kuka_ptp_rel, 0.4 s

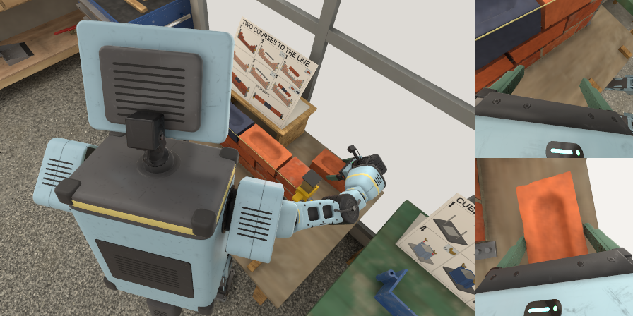R joints 49 49 -20 41 -92 75 -92, 498 -549 56, 29 46 -84, 84 -54 0, 110. L joints 42 26 -34 116 -113 82 -34, 405 46 208, 5 -70 -71, -100 -7 0, 110. Torso joints 475. Base. Camera -221 -260 1191, 51 13 -85, 23 -97 0

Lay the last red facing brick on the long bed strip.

R: PTP_REL {A1 1.51, A2 -1.61, A3 -0.69, A4 -3.80, A5 -0.43, A6 -0.72, A7 -2.34}
